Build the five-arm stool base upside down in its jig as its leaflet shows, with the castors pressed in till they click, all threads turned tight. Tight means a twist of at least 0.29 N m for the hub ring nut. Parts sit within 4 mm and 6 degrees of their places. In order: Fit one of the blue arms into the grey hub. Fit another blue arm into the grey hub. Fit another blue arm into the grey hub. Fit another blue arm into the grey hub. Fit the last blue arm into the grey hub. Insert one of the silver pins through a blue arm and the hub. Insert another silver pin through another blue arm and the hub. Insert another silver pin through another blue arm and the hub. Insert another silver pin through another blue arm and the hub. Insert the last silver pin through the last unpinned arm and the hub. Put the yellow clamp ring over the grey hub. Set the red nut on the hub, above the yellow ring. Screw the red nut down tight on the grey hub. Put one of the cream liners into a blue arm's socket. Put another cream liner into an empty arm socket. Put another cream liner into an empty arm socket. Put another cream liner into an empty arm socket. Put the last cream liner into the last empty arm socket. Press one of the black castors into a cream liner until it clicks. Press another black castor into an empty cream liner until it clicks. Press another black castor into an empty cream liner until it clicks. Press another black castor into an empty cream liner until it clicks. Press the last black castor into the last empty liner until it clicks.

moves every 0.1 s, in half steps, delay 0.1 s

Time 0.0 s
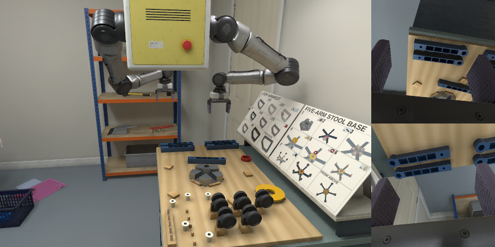C517 R542580562500600500401500485094e616522528 L463577624500600500599500514094e409541563

hold
B497500504
B488500515
B475500529
B462500543
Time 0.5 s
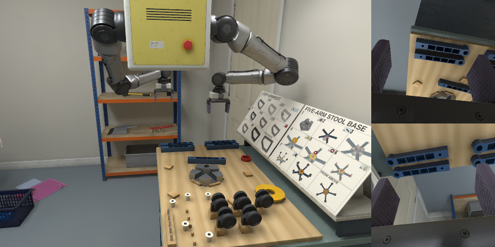C517 R540580560500600500402500481094e615522529 L458577619500600500598500519094e407540555

B452502555
B445504564
B440507570
B437511573
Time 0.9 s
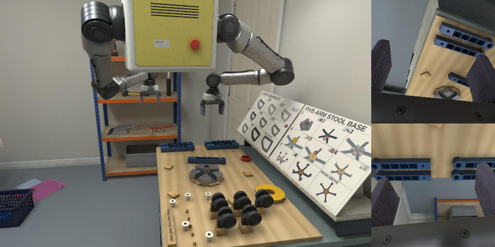C517 R529580547500600500407500463094e608522531 L438577589500600500593500537094e399541518

B438514572
B443516569
B450517562
B459517552
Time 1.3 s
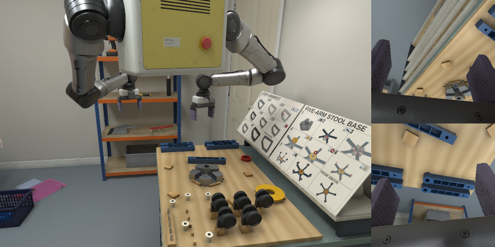C517 R515581528500600500417500445094e596522530 L417577551500600500583500555094e393541473

B469515540
B480510527
B491504513
hold
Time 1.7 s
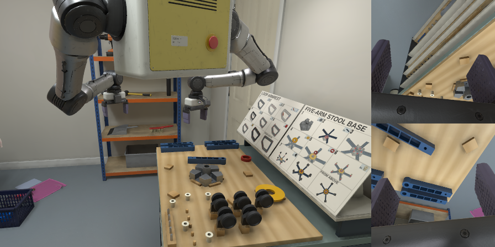C517 R508581520500600500422500437094e589522528 L409577533500600500578500562094e392541454

hold
hold
hold
hold
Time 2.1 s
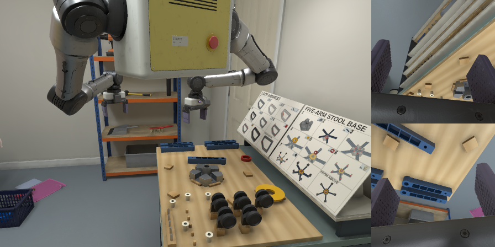C517 R508580520500600500422500438094e589522529 L409577534500600500578500562094e392541455

hold
R500504500 L500504500
R500514500e500514500 L500514500e500514500
R500530500e500532500 L500530500e500532500
R499542498e500542500 L500542500e500542500
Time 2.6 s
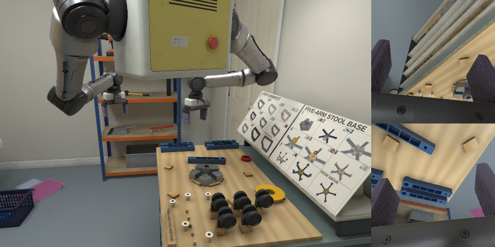C517 R508583521500600500422500438094e589525528 L409579534500600500578500562094e392544454

R500542500e500542500 L500542500e500542500
R500536500e501538502 L500536500e498538501
R500520500e501524502 L500520500e498524501
hold
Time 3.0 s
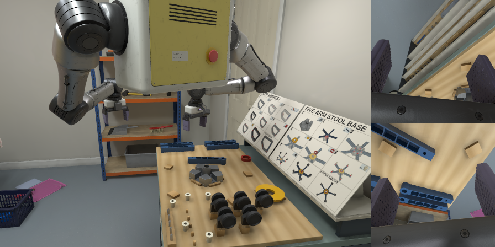C517 R508591520500600500422500438094e589533529 L409588534500600500578500562094e392552454

hold
L500502500
hold
R500502500500500500460
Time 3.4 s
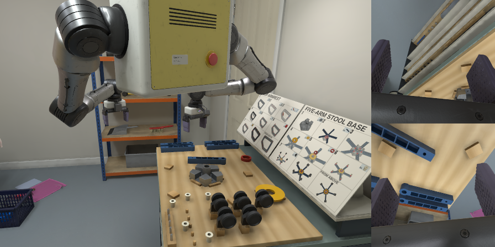C517 R508591520500600500422500438094e589533529 L409588534500600500578500562094e392552454

R502506503500494500460
R507514510500486500460
R514536517500470500500
R521564527500454500460
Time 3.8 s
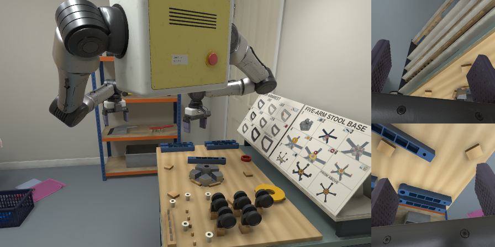C517 R509594522500600500427500432088e589532529 L409588534500600500578500562094e392552454

R524584532500444500461
R525590536500440500500
R525592536500438500500
R525592536500440500500
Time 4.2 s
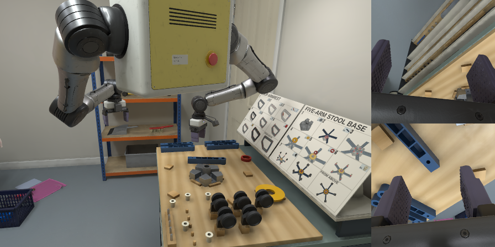C517 R515612529500600500462500408052e589533528 L409588534500600500578500562094e392552454

R521584531500450500500
R516568523500464500500
R508548512501478502500
R503530505
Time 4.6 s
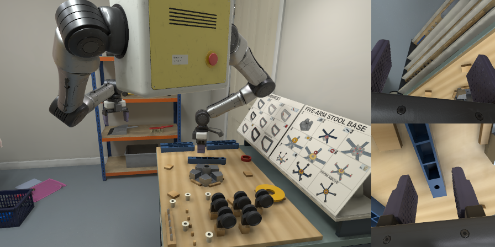C517 R519629535500600499494499400044e586538528 L409588534500600500578500562094e392552454

R502516499502498499500
hold
R500500500
hold
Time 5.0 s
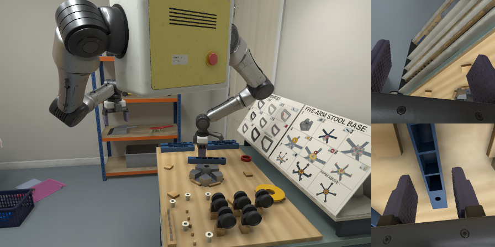C517 R519632535500600500496500400044e585539527 L409588534500600500578500562094e392552454

hold
hold
R500510500
R500520500
R500530500
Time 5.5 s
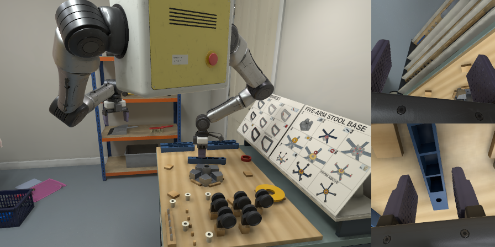C517 R519634535500600500496500400044e585540527 L409588534500600500578500562094e392552454

R500534500
R500530500
R500522500
R500512500
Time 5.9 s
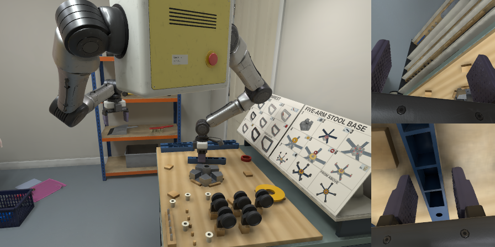C517 R519641535500600500496500400044e583544525 L409588534500600500578500562094e392552454

hold
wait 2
R500500500498500501460
R501500502498500501460
R501500502500500500460
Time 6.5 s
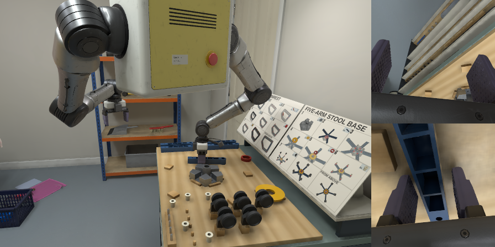C517 R519641535500600500496500400044e582544525 L409588534500600500578500562094e392552454

R500500500500500500460
hold
hold
hold
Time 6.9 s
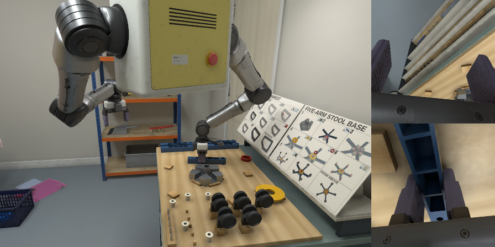C517 R519641535500600500496500400025e582544525 L409588534500600500578500562094e392552454

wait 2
R500498500
R500492500
R500480500
R508464490503498501500
R523448473504496499500
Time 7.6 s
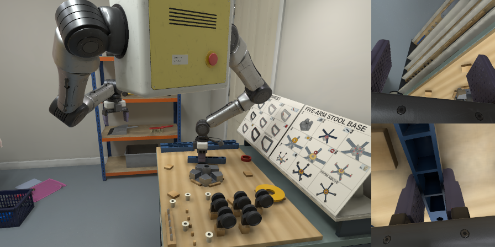C517 R519638535500600500496500400025e585541526 L409588534500600500578500562094e392552454

R538444453506494498500
R547448441507492500500
R550452435507490500500
R552456431507490500500
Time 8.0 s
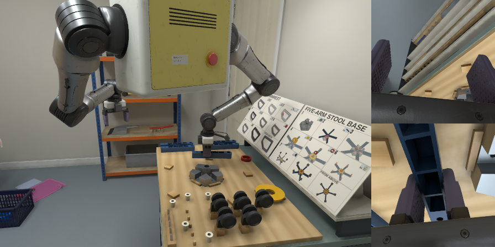C517 R527626524500600505502505400025e594530525 L409588534500600500578500562094e392552454

R554464430507490500500
R557470427508488502500
R555486429510488500500
R552508431509490499500
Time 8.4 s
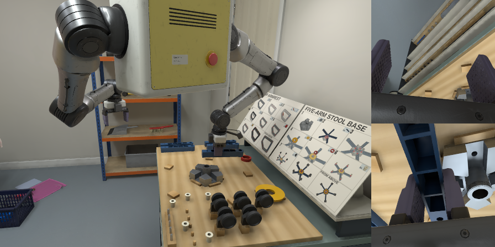C517 R539619509498599512510512401025e600521523 L409588534500600500578500562094e392552454

R539528447506492501500
R523542470503496501500
R508540490
R501528497
